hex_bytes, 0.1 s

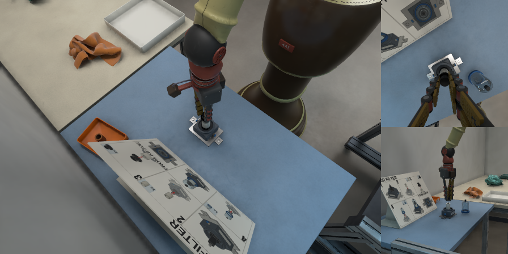R 9 589 319, 0 100 0, -35 0 94, 20. Base. Camera 717, -6 90 42, 100 6 0

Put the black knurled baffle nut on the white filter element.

8087FF80B80B8007E9FF4800800800
